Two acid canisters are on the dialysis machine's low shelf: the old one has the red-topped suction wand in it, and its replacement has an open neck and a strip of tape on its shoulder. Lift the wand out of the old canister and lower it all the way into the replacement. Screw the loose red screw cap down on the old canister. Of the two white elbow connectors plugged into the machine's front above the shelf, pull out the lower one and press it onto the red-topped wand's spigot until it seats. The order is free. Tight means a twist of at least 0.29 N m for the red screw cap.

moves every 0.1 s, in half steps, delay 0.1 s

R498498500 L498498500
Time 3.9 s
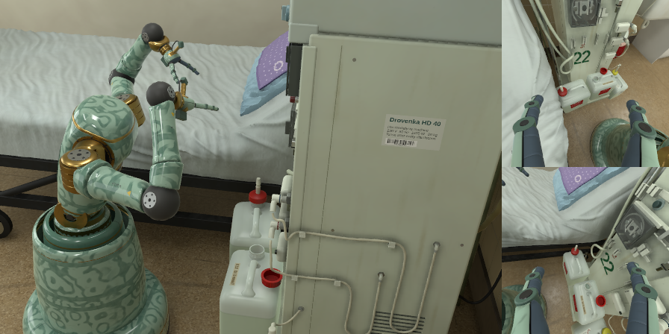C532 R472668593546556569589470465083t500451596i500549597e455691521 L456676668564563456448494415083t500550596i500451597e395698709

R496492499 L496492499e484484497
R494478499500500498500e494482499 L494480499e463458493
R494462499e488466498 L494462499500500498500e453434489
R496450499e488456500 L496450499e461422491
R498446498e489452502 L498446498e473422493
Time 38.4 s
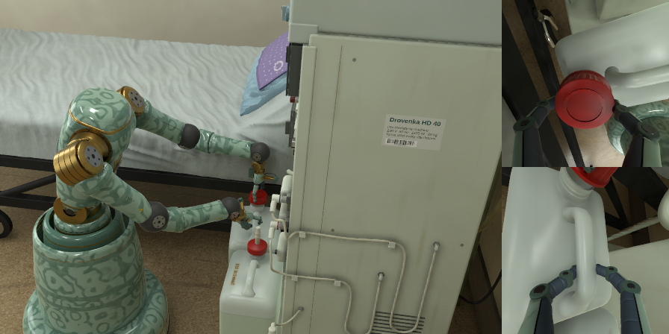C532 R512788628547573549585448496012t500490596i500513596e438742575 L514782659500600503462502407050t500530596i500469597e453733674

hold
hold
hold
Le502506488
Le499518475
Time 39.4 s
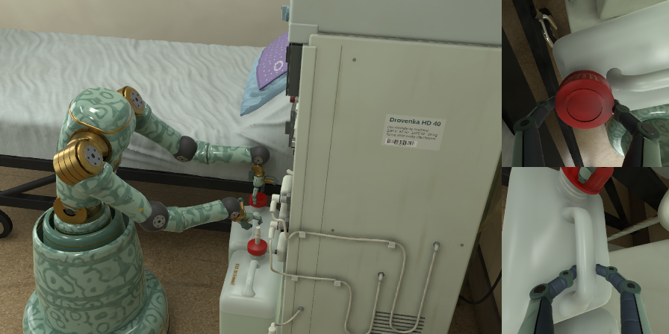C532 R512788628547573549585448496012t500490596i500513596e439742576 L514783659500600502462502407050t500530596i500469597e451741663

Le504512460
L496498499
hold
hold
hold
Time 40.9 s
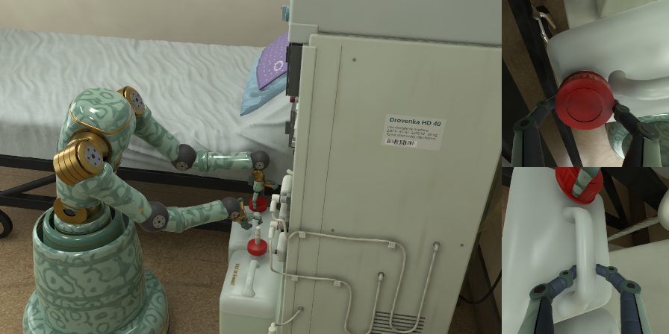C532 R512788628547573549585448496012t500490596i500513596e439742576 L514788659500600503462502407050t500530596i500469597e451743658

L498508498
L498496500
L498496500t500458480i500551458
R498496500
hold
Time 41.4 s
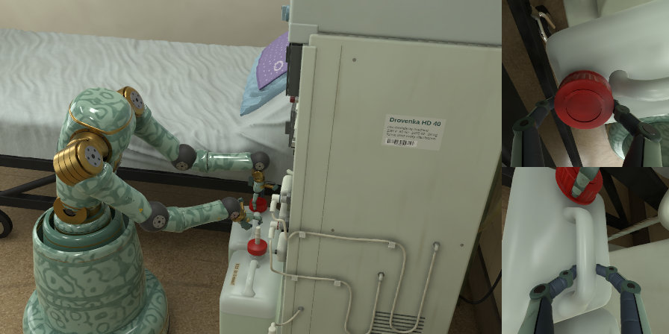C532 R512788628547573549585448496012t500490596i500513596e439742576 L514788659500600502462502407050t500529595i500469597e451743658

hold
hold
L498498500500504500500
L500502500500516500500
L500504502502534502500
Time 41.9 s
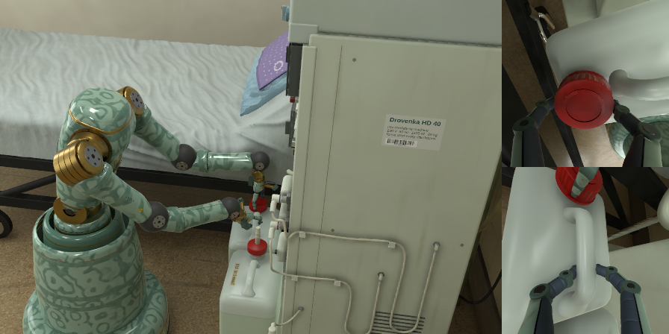C532 R512788628547573549585448496012t500490596i500513596e438742575 L515789659500600502458502409050t500529595i500469597e451742658

L498504502502566502500
L498504500502594502500
L498504500502608502500
L498504502501610504500
L498504502499610504500
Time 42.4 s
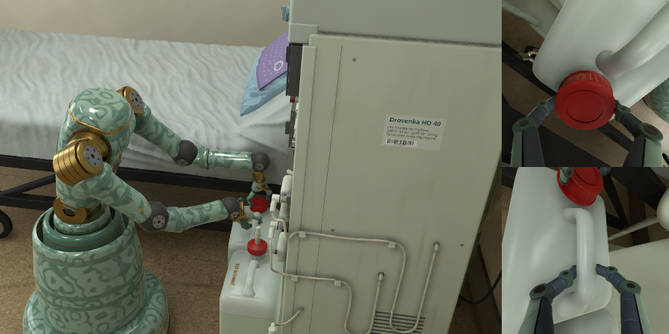C532 R512788628547573549585448496012t500490595i500513596e439742575 L515789659500600503405501467050t500530595i500470596e452740662

L496504499499610504500
L496504499501612504500
L496504499501608504500i500550461
L498502502500594502500
L498502502500576502500
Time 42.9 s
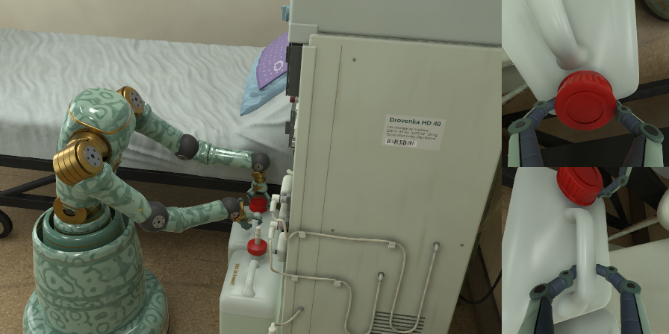C532 R512788628547573549585448496012t500490596i500513596e439742575 L515789659500600502419499558050t500530595i500470594e452738667

L498502500502546502500
L496502499
hold
Li500550464
L498498500500500500500t500465489i500544477
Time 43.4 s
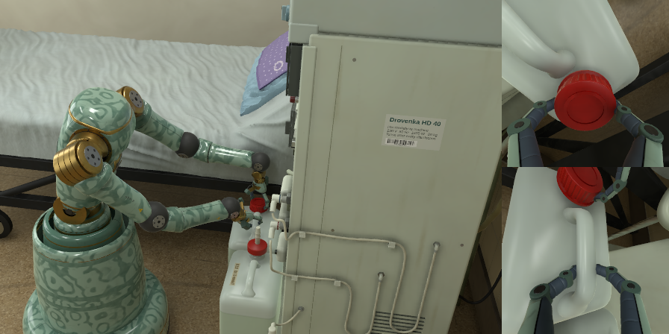C532 R512788628547573549585448496012t500490596i500513596e439742575 L515789659500600502432498573050t500530595i500470594e453737668

Lt500487499i500521497
L496498499t500501500i500499500
L496496501t500503500i500497500
L498496502502494500500t500504500i500496500
L498496502500460500500t500508500i500492501
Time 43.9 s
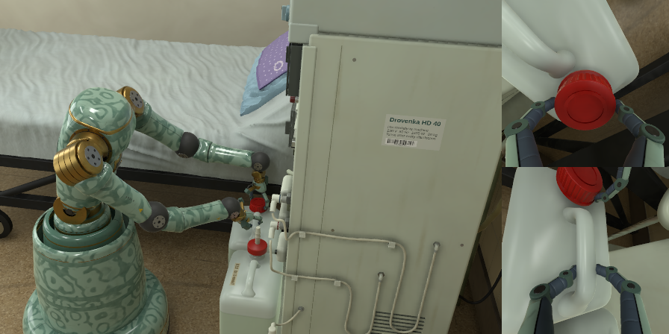C532 R512788628547573549585448496012t500490596i500513596e439742575 L515789660500600503430498572057t500534595i500466594e452737668

L498496500500424498500t500506501i500493502
L498496498501408496500t500503501i500496502
L498496498501404496500i500500502
L498498500498402498500
L498498500498402498500
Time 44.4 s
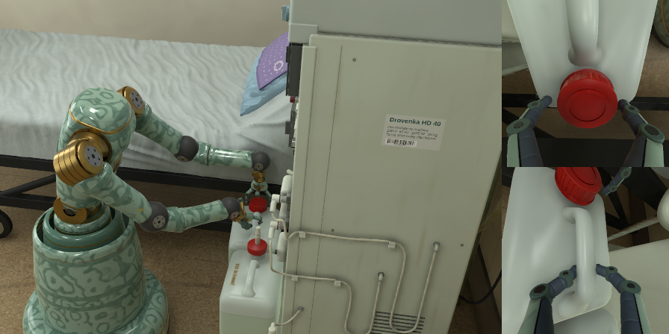C532 R512788628547573549585448496012t500490596i500513596e439742575 L515789660500600502400500500068t500540596i500460597e452739664

L496498499500404498500
L496498499501404496500
L498498498501404496500
L498496500500402498500
L498496500500402498500
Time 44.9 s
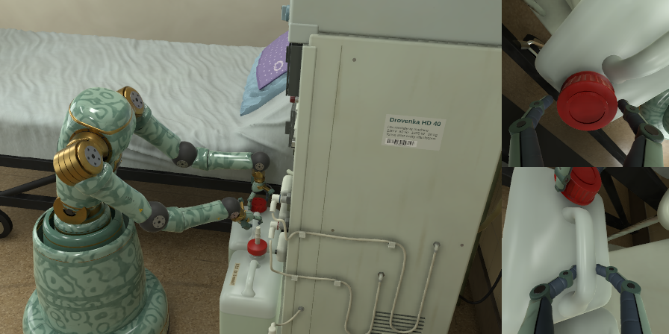C532 R512788628547573549585448496012t500490596i500513596e439742575 L515789660500600502437502422068t500540596i500461597e451742659

L498498500501404496500
L498498500501404496500
L498498500500410498500
L498496498500442498500
hold
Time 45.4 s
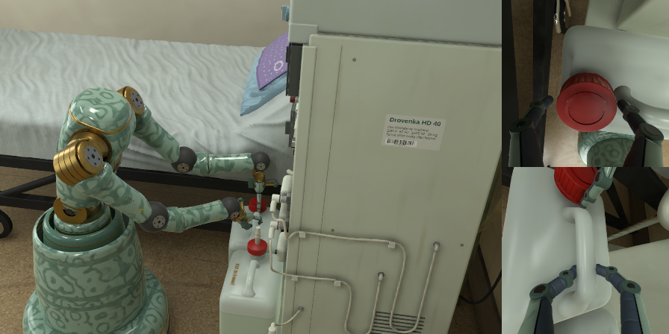C532 R512788628547573549585448496012t500490596i500513596e439742575 L515789660500600502509502400068t500540596i500461597e452743654

hold
L498498500500500500500t500495500i500505500
hold
hold
Lt500498500i500505500
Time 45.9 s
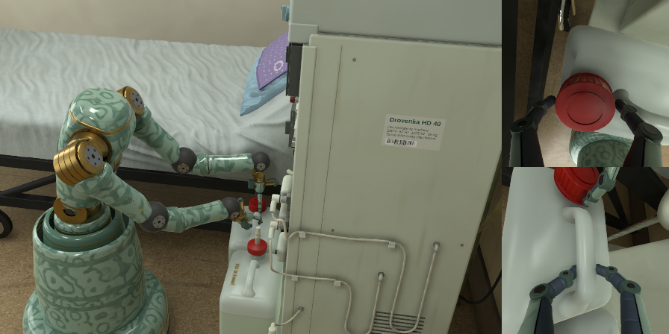C532 R512788628547573549585448496012t500490596i500513596e439742575 L515789660500600502511502401059t500535596i500465597e451743653

Li500505500
Lt500498500i500505500
Lt500497500i500499500
Lt500497500i500499500
Lt500493500i500513499
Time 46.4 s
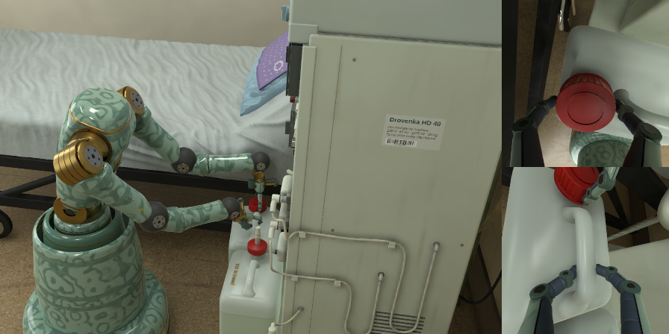C532 R512788628547573549585448496012t500490596i500513596e439742575 L515789660500600502511502401056t500533596i500466597e451743654

Lt500475495i500538488
Lt500461485i500552469
Lt500458480i500552462
Lt500457478i500552460
Lt500458477i500552459
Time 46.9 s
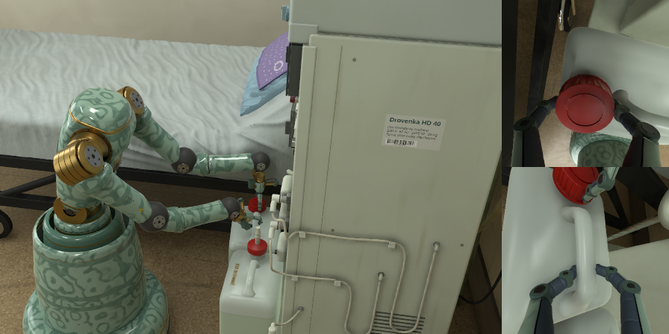C532 R512788628547573549585448496012t500490596i500513596e439742575 L515789660500600502511502401049t500530596i500470597e451743654

Lt500458478
hold
hold
hold
hold
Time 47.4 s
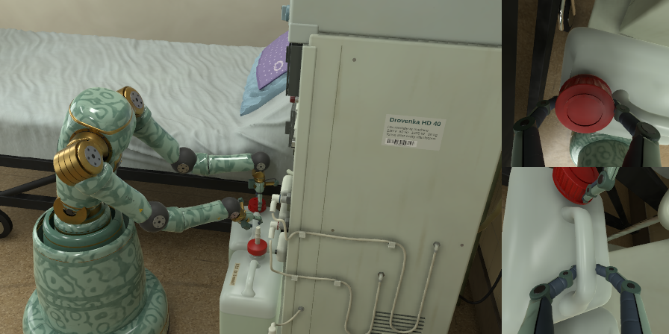C532 R512788628547573549585448496012t500490596i500513596e439742575 L515789660500600502511502401049t500530596i500470597e451743654

L498496500
hold
hold
L498498500500508500500
L498502500500524500500
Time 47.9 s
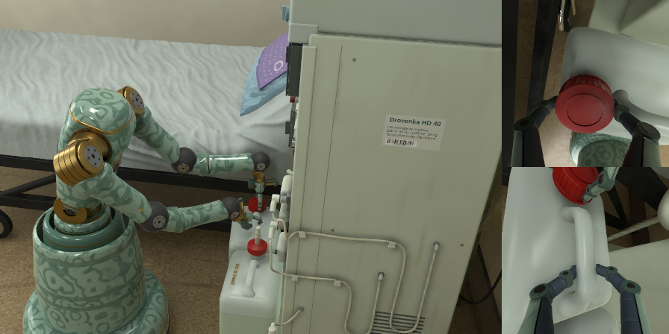C532 R512788628547573549585448496012t500490596i500513596e439742575 L515789660500600502509502400049t500530596i500470597e452743654

L498504500500550500500
L496506499502582502500
L496506499501604504500
L496504501501610504500t500457478i500551461
L496504501499610504500
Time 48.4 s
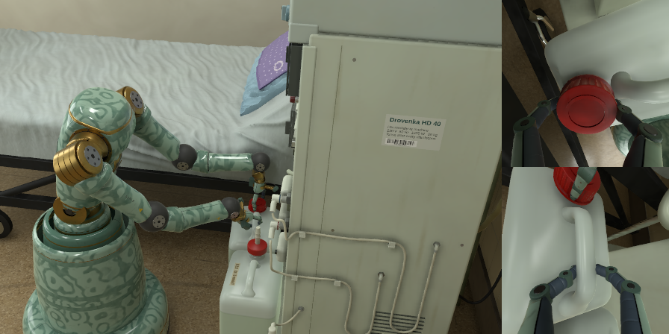C532 R512788628547573549585448496012t500490596i500513596e439742576 L515790659500600503440502420049t500533595i500472596e452742658

L496506501501612504500t500455477i500549463
L498506502502612502500
L498504502502612502500i500548466
L496504501501612504500
L495504503501612504500
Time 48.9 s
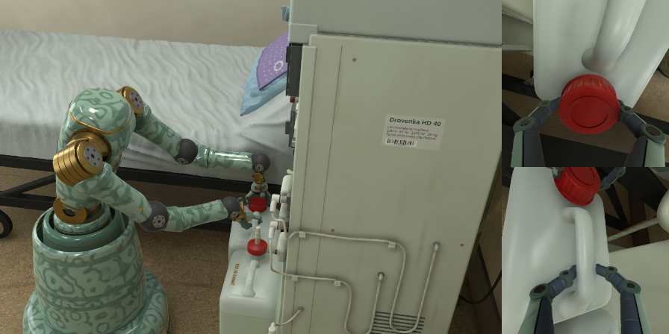C532 R512788629547573550585448496012t500490596i500513596e439742576 L515790659500600503400500509050t500534595i500473595e452740663

L495504505499602504500
L497504506499586504500
L497504504502560502500
L497502504502528500500
L497502504502508500500t500456479i500550466
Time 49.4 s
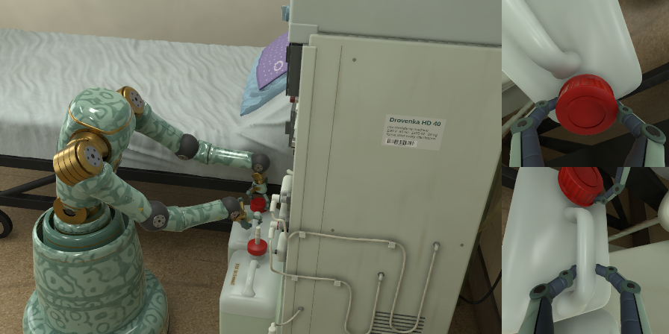C532 R512788629547573549585448496012t500489596i500513596e439742576 L515790659501600502426499567049t500531594i500471594e452738667

hold
L495502503502500502500
L498496500500500500500t500475495i500536489
L498496502502500500500t500501500i500506500
L497496507504500503500t500503500i500499500
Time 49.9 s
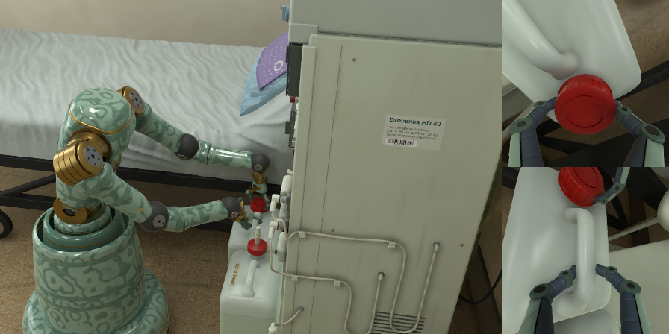C532 R512788629547573549585448496012t500490596i500513596e439742576 L515790659501600502426500568051t500531595i500469595e452738667

L498496512t500504500i500497500
L500494510502474500500t500509500i500492501
L499494504500432498500t500508501
L496496499498402498500t500504501i500496501
L496498499500390498500t500500501i500499501
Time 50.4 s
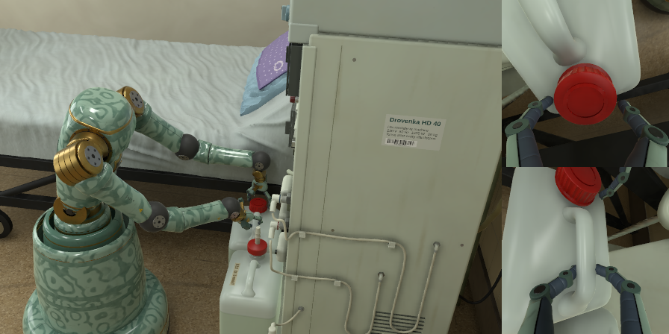C532 R512788628547573549585448496012t500490596i500513596e439742575 L515789661500600502405499532070t500541595i500460596e452738666

L498498500501388496500i500501501
L498498500501388496500t500499501
L498498500501390496500
L496498497501390496500
L496498497499388496500
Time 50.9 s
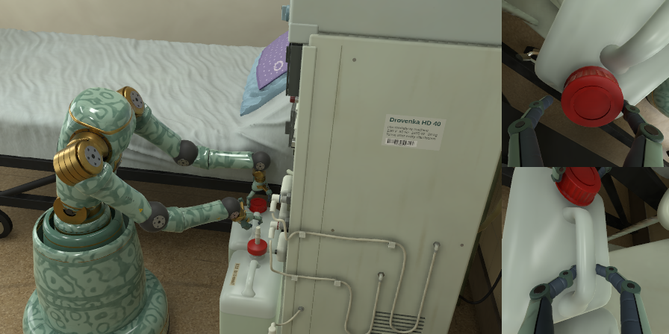C532 R512788628547573549585448496012t500490596i500513596e439742575 L515790661500600503423502436068t500540596i500461597e452741660

L498496500499388496500
L498498500500390498500
L498498500500390498500t500499500
L498496500500412498500
L498496498500456498500
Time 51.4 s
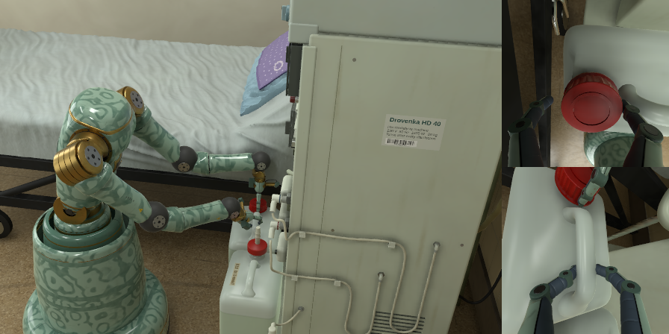C532 R512788628547573549585448496012t500490596i500513596e439742575 L515790661499600502509502400067t500539596i500461597e452743654

hold
L498498500
Lt500496500i500506500
hold
Lt500497500
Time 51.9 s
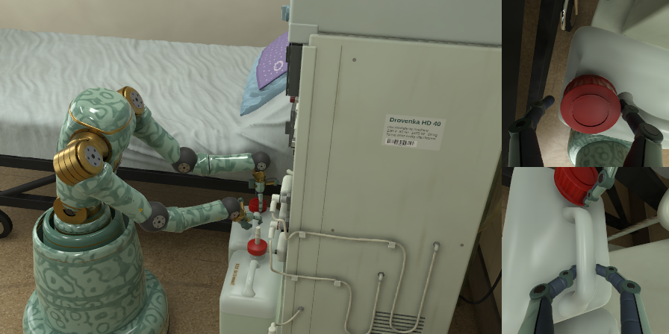C532 R512788628547573549585448496012t500490596i500513596e439742575 L515790661500600502514502401061t500538596i500465597e452743653

Lt500502500i500505500
Lt500502500i500505500
Li500505500
Li500505500
Li500505500
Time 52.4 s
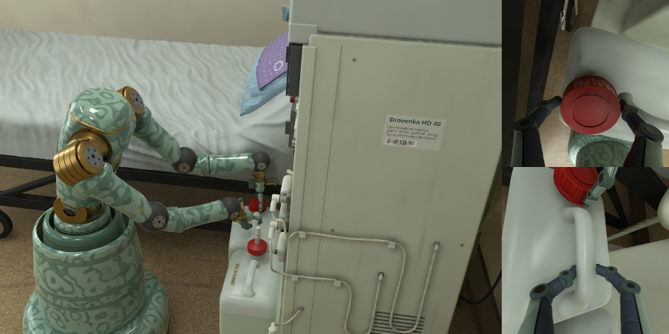C532 R512788628547573549585448496012t500490596i500513596e439742575 L515790661500600502514502401056t500539596i500472597e452743653

Li500505500
Lt500496500i500502500
Lt500477499i500526493
Lt500461491i500543475
Lt500454481i500549458
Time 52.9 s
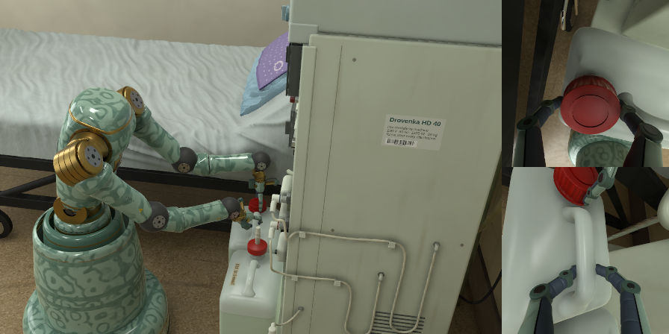C532 R512788628547573549585448496012t500490596i500513596e439742575 L515790661500600502514502401051t500536596i500474597e452743653

hold
Lt500454479i500549456
hold
hold
L498502500
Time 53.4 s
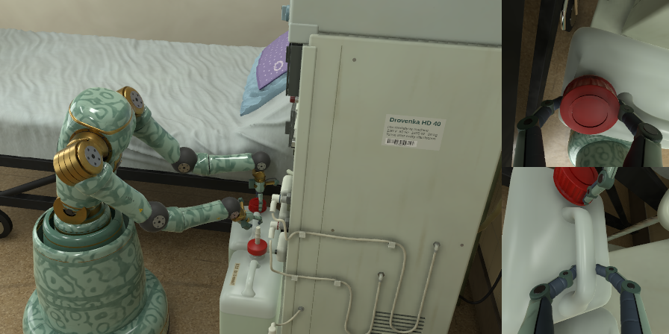C532 R512788628547573549585448496012t500490596i500513596e439742575 L515790661500600502514502401050t500535596i500475596e452743653

L498510500500504500500
L498514500500530500500
Rt500526481i500465473 L498512500502568502500
L496512501501594504500i500548460
L494512501501604504500
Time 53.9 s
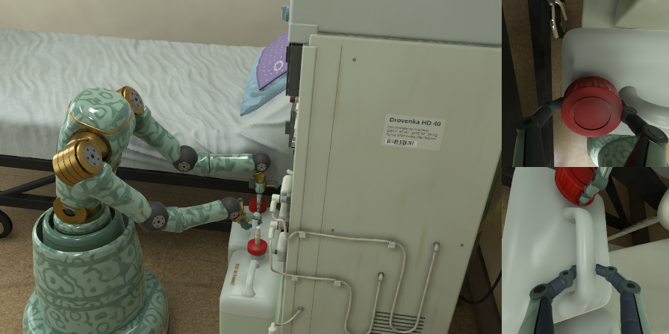C532 R512788628547573549585448496012t500490596i500513596e439742576 L516791661500600502472502404050t500538594i500477594e453742655

L494512501501606504500t500452481i500546463
L492512500501606504500
L491512502501606504500
L491512504501606504500
L493512507501590504500
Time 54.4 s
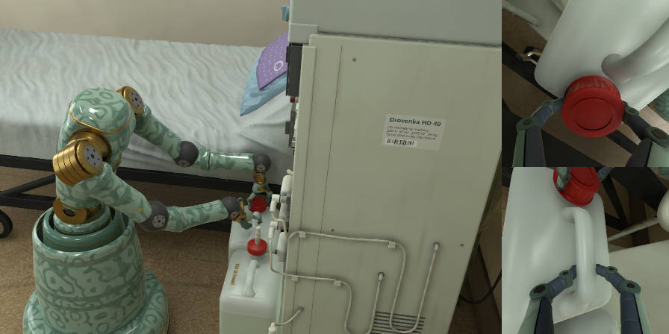C532 R512788629547573550585448496012t500490596i500513596e439742576 L516791660501600502406501467050t500538593i500477594e453740660

L493512507502564502500
L493514507502544502500
L492512509502538502500
L492512509502532502500
L494512509502524502500
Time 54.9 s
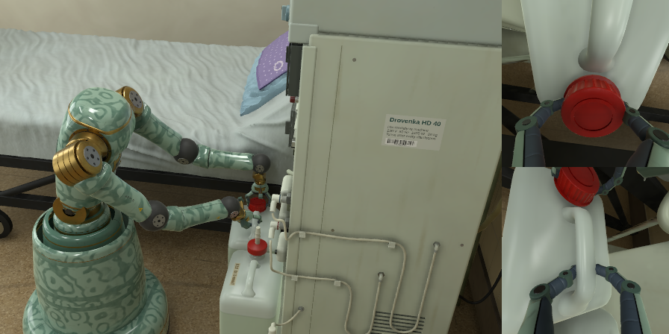C532 R512788629547573550585448496012t500489596i500513596e439742576 L516791660501600502400501509050t500537593i500477593e452740662

L494514509502516502500
L494514509502514502500
L494512509502516502500
L494512509502516502500
L494512509502514502500
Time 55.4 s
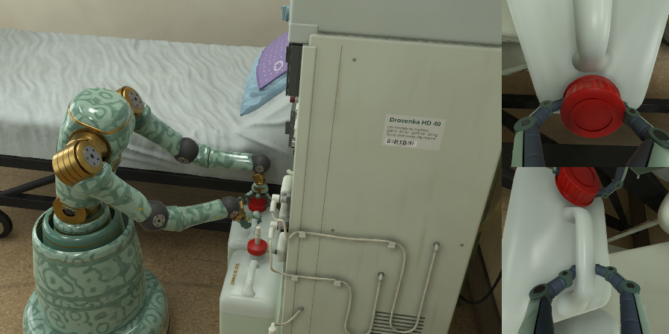C532 R512788629547573550585448496012t500489596i500512596e439742576 L516791660501600502402501520050t500537592i500477593e453739663

L494514509502514502500
L494514509502516502500
L494512511502516502500
L494512511502516502500
R498496500500500500500 L498498500500496500500
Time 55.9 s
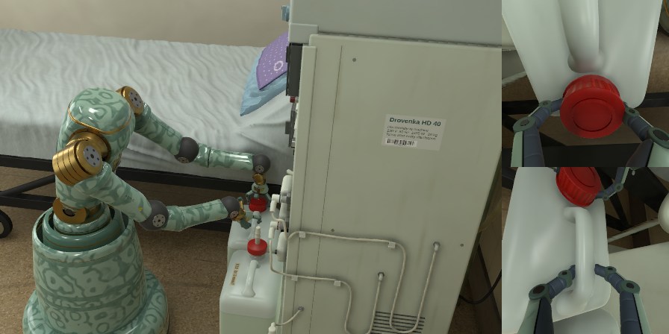C532 R512788629547573550585448496012t500489596i500512596e439742576 L516792660501600502405500530050t500537592i500476593e453739663

Ri500466474
hold
hold
hold
R498498498t500518490i500476487 L495498503t500469496i500536484
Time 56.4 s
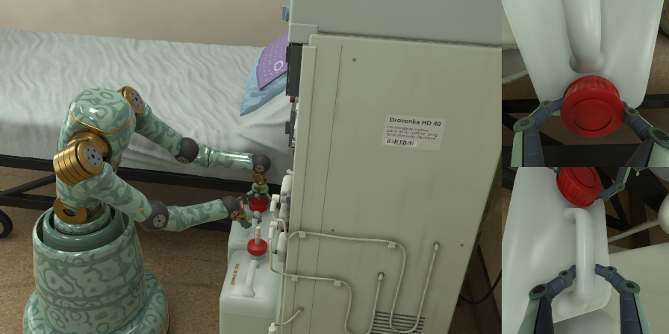C532 R512788630547573550585448496012t500489596i500512596e439742576 L516791659501600502403501526050t500537592i500476593e453739663

Rt500503499i500495499 L493496505t500494501i500511499
Rt500498500i500501500 L493494505t500502499i500499500
R497492495t500497500i500504500 L493490505t500504498i500498499
R488478488t500493500i500508500 L493480503500492500500t500506499i500492500
R480460478t500491499i500510500 L494468497500482500500t500509502i500484502
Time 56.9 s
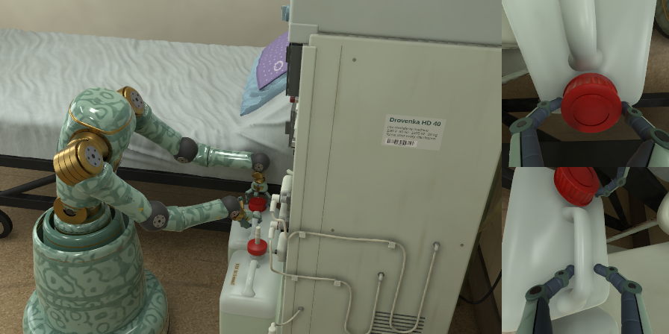C532 R511786629547573550585448496022t500483596i500516596e437743575 L515789660501600502403501524059t500541592i500471594e451740665

R473442468500502498500i500507500 L494458491498468498500t500503503i500483502
R469434461501504496500t500496500 L492452488495458493500t500499503i500491502
R469432451504510489500 L486458487492452488500t500496502i500499501
R472432442508518479500 L481464484489448484500
R476434432513524472500 L477470481487448481500t500498501
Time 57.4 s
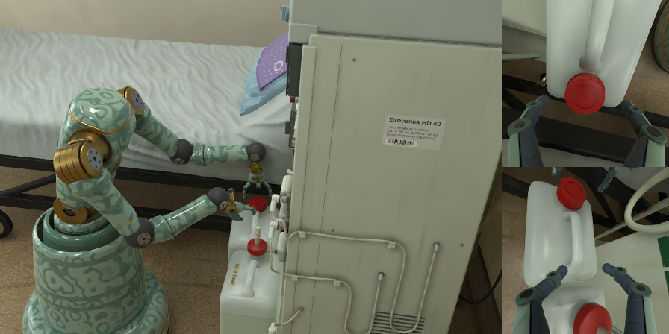C532 R504770617556567548580441488036t500476596i500523596e427752564 L512779657509600498401508486074t500543596i500458597e446743665

R477434426514528470500 L477474481488448479500
R480434425516532470500 L477476481488448479500
R480434425519534473500 L477476483488448479500
R480436425523536476500 L479478484489452482500
R479438427527538477500 L483480484490460486500
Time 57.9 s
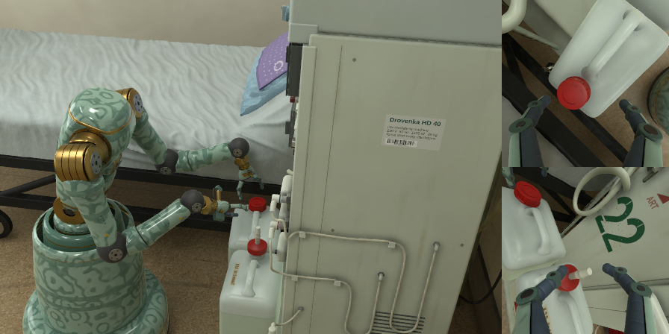C532 R499752597583543536556429457036t500476596i500523596e410757559 L507772653529596496422521442072t500542596i500458597e435751660

R485440428530538479500 L488486490492472488500
R492446427530540481500e465504522 L491490494495482493500
R504452423528542483500e485500513 L494494497499490496500
R518458418521542484500e503500507
R526462415514538482500e515498505 L498498498500500500500
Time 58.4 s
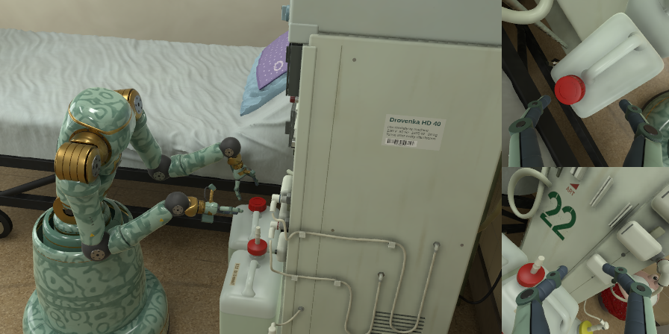C532 R499738577597521510521437425036t500476596i500523596e402758562 L505770651535594497433523429072t500542596i500459597e432753657

R530464418504532480500e523498506
R532466419494526478500
R531468422486520479500
R526474440485514483500
R518482459488510488500
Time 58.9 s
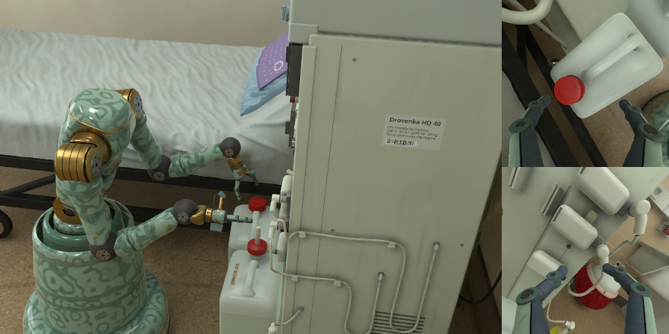C532 R507730556599503488493432427036t500476596i500523596e409757560 L505770651535594497433522429072t500542596i500459597e432753657

R508490479
hold
hold
R498498500
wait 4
L500500500
hold
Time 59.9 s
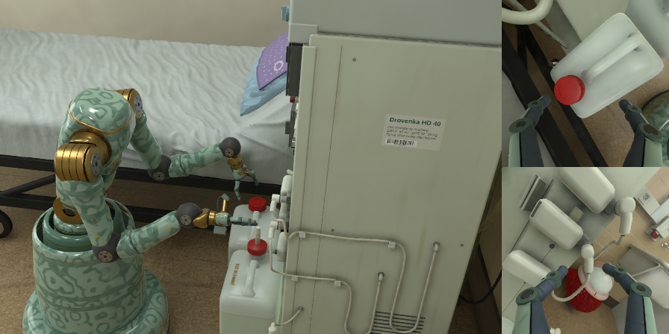C532 R509729553599500486490430429036t500476596i500523596e410757560 L505770651535594497433522429072t500542596i500459597e432753657

hold
hold
R519498496t500503500i500495500
R538498491502502498500t500512498i500483496
R547498489t500505499i500493499
R543496490t500498501i500504501
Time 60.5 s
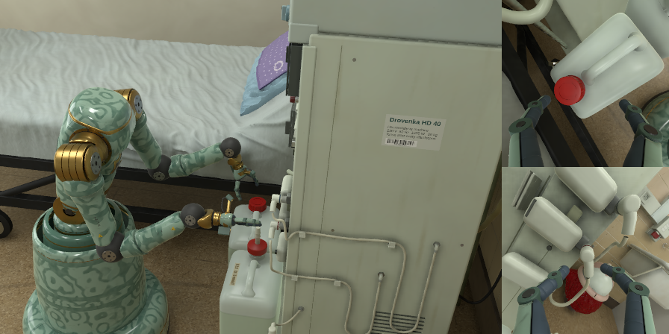C532 R514729552599500485489431428020t500483595i500514595e416756560 L506770651535594497433522429072t500542596i500459597e432753657

R538496493t500495501
R532498494
Rt500499500
R504498499i500501500
hold
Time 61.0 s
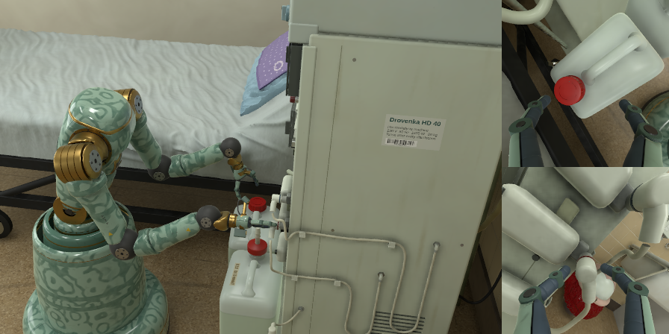C532 R522728551599500485489431428031t500479596i500521597e422754559 L506770651535594497433522429072t500542596i500459597e432753657

R498498500t500505500i500495500
hold
Rt500505500i500495500
Rt500505500i500495500
Rt500505500i500495500
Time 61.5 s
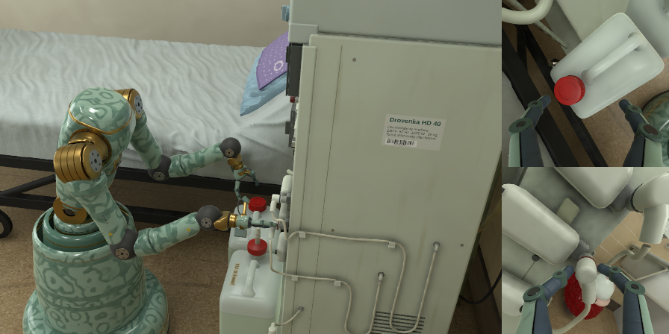C532 R522728551599500485489431428021t500484596i500516597e422754559 L506770651535594497433522429072t500542596i500459597e432753657

Rt500505500i500495500
Rt500507498i500488496
Rt500522487i500468479
Rt500532474i500459458
Rt500533469i500460451
Rt500533470i500459451
hold
Rt500532471i500459452
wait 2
R494498501
R490498500
